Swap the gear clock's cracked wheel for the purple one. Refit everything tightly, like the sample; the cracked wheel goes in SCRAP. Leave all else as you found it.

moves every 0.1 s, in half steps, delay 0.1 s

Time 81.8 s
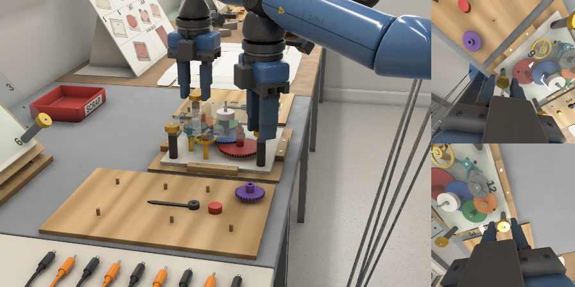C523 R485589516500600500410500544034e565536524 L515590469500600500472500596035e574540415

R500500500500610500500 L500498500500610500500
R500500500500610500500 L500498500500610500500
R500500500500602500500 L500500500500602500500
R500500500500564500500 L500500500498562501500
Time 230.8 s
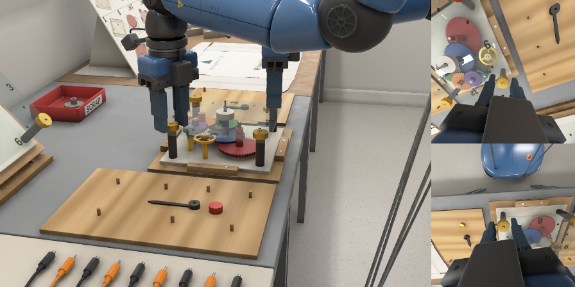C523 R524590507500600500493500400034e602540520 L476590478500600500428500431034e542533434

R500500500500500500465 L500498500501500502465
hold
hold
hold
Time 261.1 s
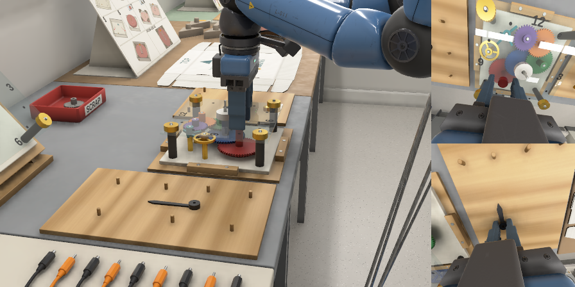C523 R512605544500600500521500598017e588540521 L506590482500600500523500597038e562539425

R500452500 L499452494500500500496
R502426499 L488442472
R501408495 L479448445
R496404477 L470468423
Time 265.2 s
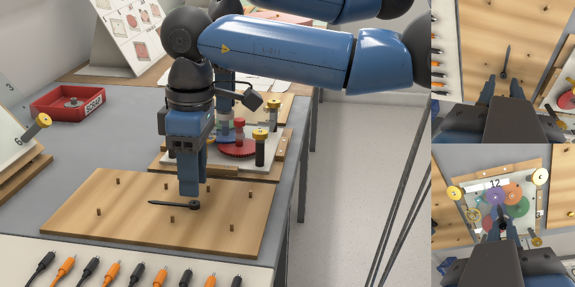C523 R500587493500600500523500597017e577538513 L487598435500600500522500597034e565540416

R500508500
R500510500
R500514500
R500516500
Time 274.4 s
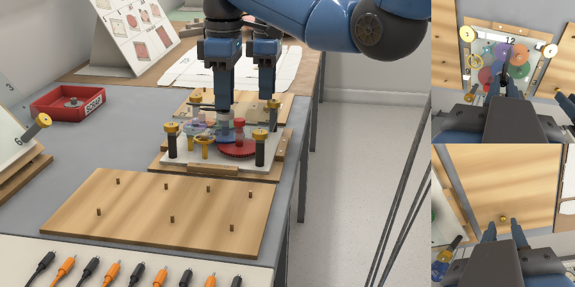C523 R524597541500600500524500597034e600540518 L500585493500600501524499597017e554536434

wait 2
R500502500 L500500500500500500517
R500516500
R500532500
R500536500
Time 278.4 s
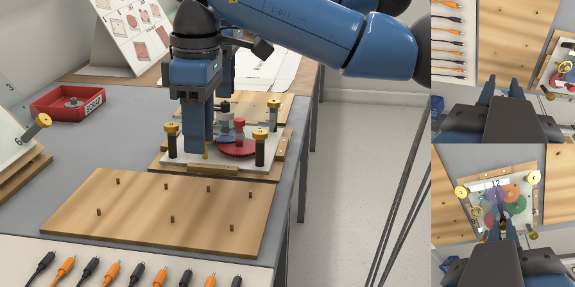C523 R500580493500600500524500597015e575538513 L490578431500600500524500597034e566540415

hold
hold
hold
hold
hold
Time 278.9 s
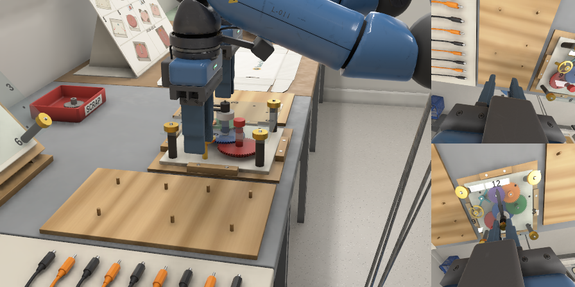C523 R500580493500600500524500597015e575538513 L490578431500600500524500597034e566540415

R500502500
R500506500
R500508500
R500510500
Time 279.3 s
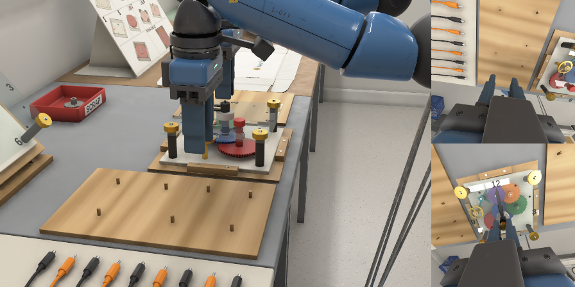C523 R500581493500600500524500597015e575538513 L490578431500600500524500597034e566540415

R500510500
R501508502
R501504502
R500502500
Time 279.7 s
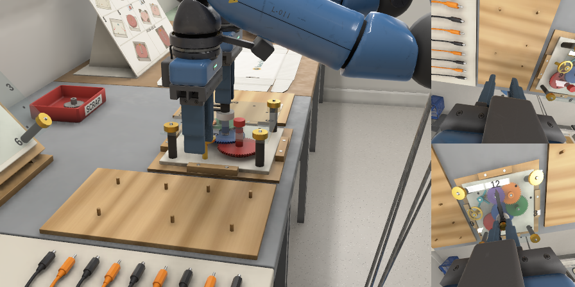C523 R500583493500600500524500597015e576538513 L490578431500600500524500597034e566540415

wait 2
R500502500
R500504500
R500506500
R500508500
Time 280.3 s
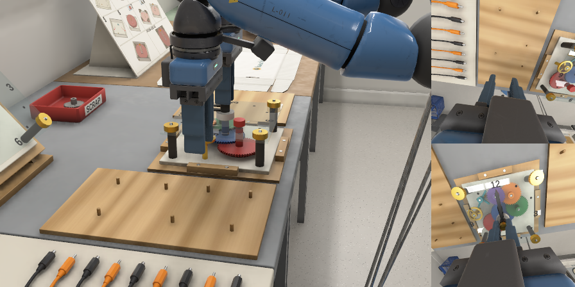C523 R500583493500600500524500597015e576538513 L490578431500600500524500597034e566540415

R500512500
R500514500
hold
R501510502
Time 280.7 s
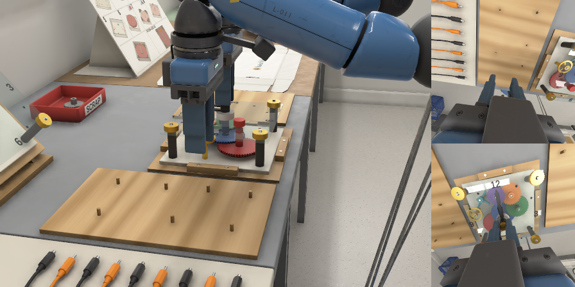C523 R500584493500600500524500597015e576538513 L490578431500600500524500597034e566540415

R501504502
R501496502
R500494500
hold
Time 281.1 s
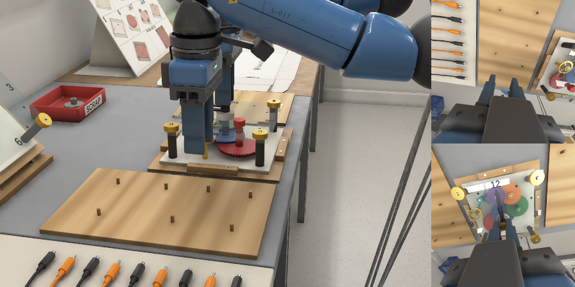C523 R500584493500600500524500597015e576538513 L490578430500600500524500597034e566540415

hold
hold
hold
R500500500
hold
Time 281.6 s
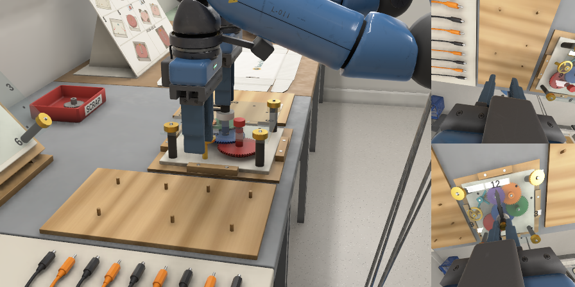C523 R500584493500600500524500597015e576538513 L490578431500600500524500597034e566540415

hold
hold
R500500500500500500519
hold
hold
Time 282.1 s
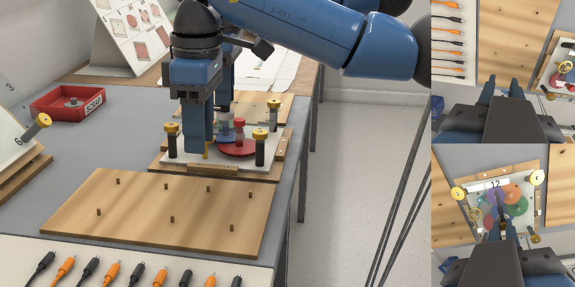C523 R500584493500600500524500597016e576538513 L490578431500600500524500597034e566540415

hold
R503498501
R503484505
R505466516
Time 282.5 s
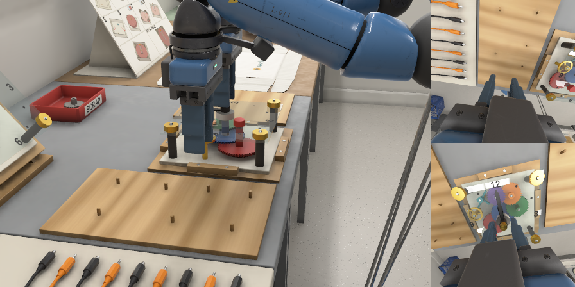C523 R500583493500600500524500597034e576538513 L490578431500600500524500597034e566540415

R515468545
R527486580
R534498599
R536500602
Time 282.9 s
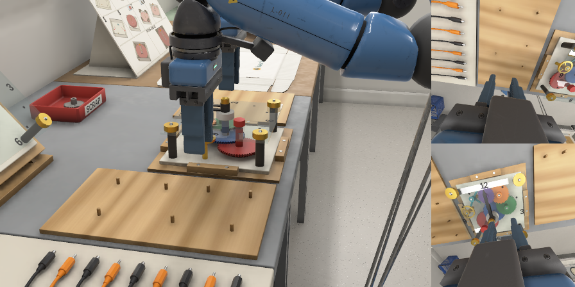C523 R504578505500600500524500597034e582539517 L490578430500600500524500597034e566540415

R536500602
R535500600
R535500600
R533500601
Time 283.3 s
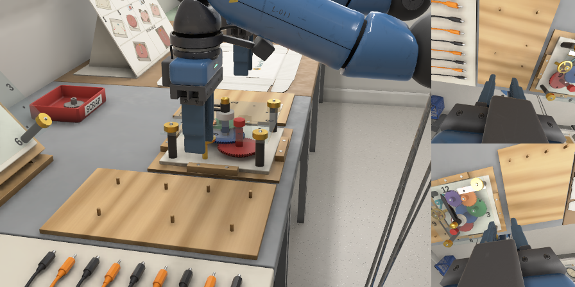C523 R511578528500600499524501597034e589540520 L490578431500600500524500597034e566540415

R533500597
R530500589
R523500570
R514500547
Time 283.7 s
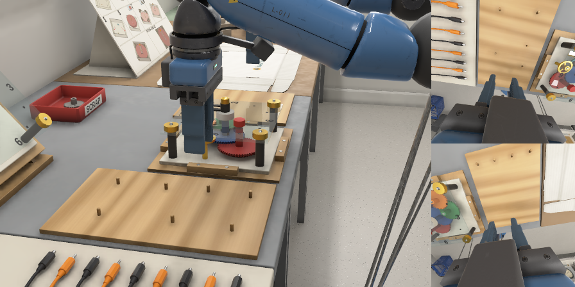C523 R518578548500600499524501597034e591540521 L490578431500600500524500597034e566540415

R508500525
hold
hold
hold
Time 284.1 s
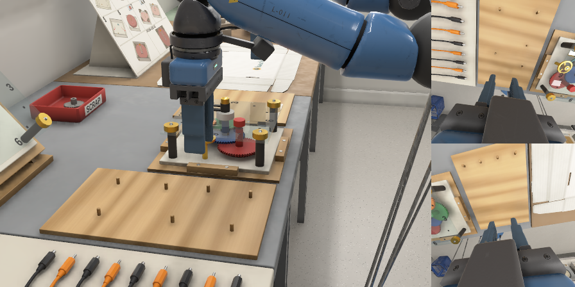C523 R520578552500600500524500597034e591540522 L490578431500600500524500597034e566540415

hold
hold
hold
hold
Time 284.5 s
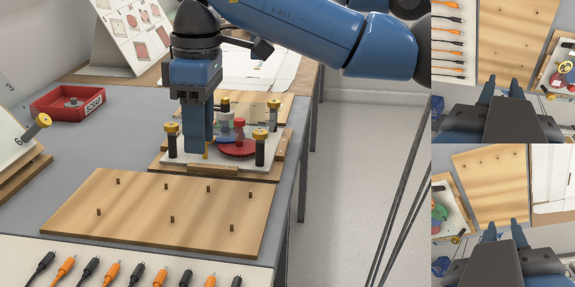C523 R520578552500600500524500597034e591540521 L490578431500600500524500597034e566540415

hold
hold
hold
hold
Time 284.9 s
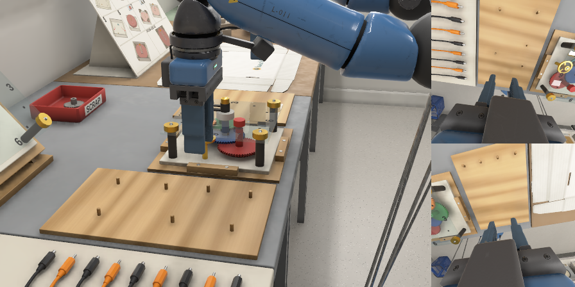C523 R520578552500600500524500597034e591540521 L490578431500600500524500597034e566540415

done
